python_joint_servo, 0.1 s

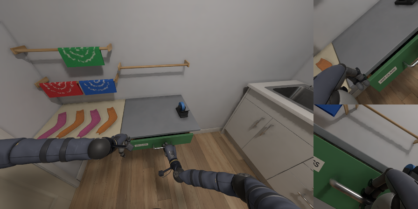R joints 33 23 -95 69 -70 -55 140, 546 -54 707, 67 26 -69, 70 10 71, 0, tips 14 42 123, 22 54 124, 5 50 122, -10 43 56, -22 41 51. L joints 77 58 -106 133 28 -67 91, 430 169 907, -1 -8 -100, -100 5 1, 56, tips 15 -11 125, 23 -82 126, 6 -82 125, -10 -40 66, -21 -39 59. Torso joints 733. Base. Head 0 39. Camera 136 0 1456, 78 0 -63, 0 -100 0
right.servo_j([0.584, 0.404, -1.660, 1.201, -1.213, -0.962, 2.444])
right.gripper.move(0.000)
right.move_thumb(0.014, 0.042, 0.123)
right.move_index(0.022, 0.054, 0.124)
right.move_middle(0.005, 0.050, 0.122)
right.move_ring(-0.010, 0.043, 0.056)
right.move_little(-0.022, 0.041, 0.051)
left.servo_j([1.340, 1.011, -1.845, 2.330, 0.485, -1.177, 1.586])
left.gripper.move(0.056)
left.move_thumb(0.015, -0.011, 0.125)
left.move_index(0.023, -0.082, 0.126)
left.move_middle(0.006, -0.082, 0.125)
left.move_ring(-0.010, -0.040, 0.066)
left.move_little(-0.021, -0.039, 0.059)
torso.move(0.733)
base.move(0.000, 0.000, 0.000)
head.move(-0.001, 0.681)

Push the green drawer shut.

right.servo_j([0.595, 0.399, -1.655, 1.187, -1.217, -0.953, 2.451])
right.move_thumb(0.016, 0.064, 0.113)
right.move_index(0.021, 0.047, 0.121)
right.move_middle(0.005, 0.045, 0.119)
right.move_ring(-0.010, 0.044, 0.056)
left.servo_j([1.339, 1.012, -1.845, 2.331, 0.483, -1.177, 1.587])
left.move_thumb(0.015, -0.011, 0.124)
left.move_index(0.023, -0.083, 0.126)
left.move_middle(0.006, -0.083, 0.125)
left.move_ring(-0.010, -0.040, 0.065)
left.move_little(-0.022, -0.039, 0.059)
